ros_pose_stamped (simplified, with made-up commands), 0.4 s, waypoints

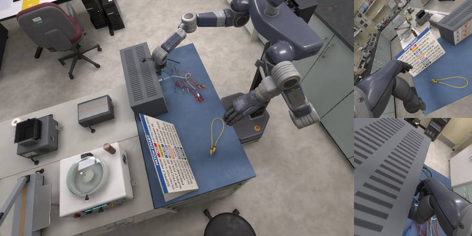R 640 -148 985, 14 19 -97, -9 -98 -20, 11, tips 17 28 106, 17 65 108, 6 43 70, -10 41 61, -21 39 56. L 377 433 1260, 0 0 -100, -100 0 0, 96, tips 15 12 123, 21 -106 124, 4 -106 125, -13 -107 122, -28 -104 102. Base. Camera 642 760 1994, -2 -47 -88, -96 27 -12
right_pose: {position: {x: 0.6401, y: -0.1479, z: 0.9849}, orientation: {x: -0.992, y: 0.052, z: -0.064, w: 0.098}}
right_gripper: {position: 0.0113}
right_thumb: {thumb_x: 0.0173, thumb_y: 0.0281, thumb_z: 0.1063}
right_index: {index_x: 0.0174, index_y: 0.0654, index_z: 0.1077}
right_middle: {middle_x: 0.0064, middle_y: 0.0434, middle_z: 0.0699}
right_ring: {ring_x: -0.0098, ring_y: 0.0411, ring_z: 0.0608}
right_little: {little_x: -0.0214, little_y: 0.0391, little_z: 0.0556}
left_pose: {position: {x: 0.3771, y: 0.4327, z: 1.2601}, orientation: {x: 0.707, y: -0.707, z: 0.000, w: 0.001}}
left_gripper: {position: 0.0960}
left_thumb: {thumb_x: 0.0150, thumb_y: 0.0120, thumb_z: 0.1231}
left_index: {index_x: 0.0211, index_y: -0.1057, index_z: 0.1242}
left_middle: {middle_x: 0.0040, middle_y: -0.1062, middle_z: 0.1253}
left_ring: {ring_x: -0.0125, ring_y: -0.1069, ring_z: 0.1215}
left_little: {little_x: -0.0281, little_y: -0.1044, little_z: 0.1022}
base: {forward: 0.0000, left: 0.0000, turn_left: 0.000}

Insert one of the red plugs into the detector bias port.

right_pose: {position: {x: 0.6007, y: -0.1471, z: 1.0246}, orientation: {x: -0.993, y: -0.046, z: -0.062, w: 0.093}}
right_gripper: {position: 0.0116}
right_thumb: {thumb_x: 0.0173, thumb_y: 0.0283, thumb_z: 0.1061}
right_index: {index_x: 0.0174, index_y: 0.0659, index_z: 0.1077}
right_middle: {middle_x: 0.0064, middle_y: 0.0435, middle_z: 0.0732}
right_ring: {ring_x: -0.0098, ring_y: 0.0405, ring_z: 0.0662}
right_little: {little_x: -0.0214, little_y: 0.0389, little_z: 0.0593}
left_pose: {position: {x: 0.3767, y: 0.4327, z: 1.2602}, orientation: {x: 0.707, y: -0.707, z: 0.000, w: 0.001}}
